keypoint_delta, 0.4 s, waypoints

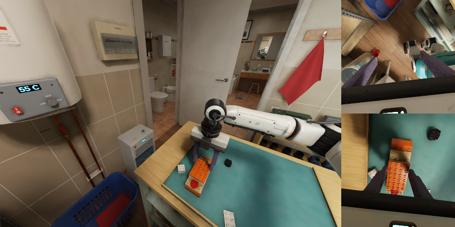R 142 424 330, 0 100 0, 82 1 -57, 62. L -330 176 -37, 0 100 0, 94 0 34, 128. Base. Head -20 29. Camera 500, 0 48 88, 100 0 0

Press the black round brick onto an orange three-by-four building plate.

R500491500500501499500501499 L500500500 B500500500 E501500
